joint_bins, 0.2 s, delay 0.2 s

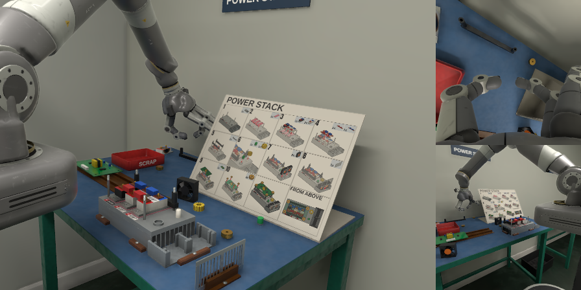R joints -13 47 6 80 -46 46 106, 788 131 119, 38 -19 -90, 15 -95 26, 26, tips 0 -25 157, 30 122 159, 0 24 160, -30 124 157. Torso joints 747. Base. Camera -209 -564 391, 84 49 -24, 52 -85 6

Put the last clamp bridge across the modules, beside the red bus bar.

125 142 118 107 135 127 161 43 128 128 128 128 128 128 128 128 128 128 128 128 128 128 128 128
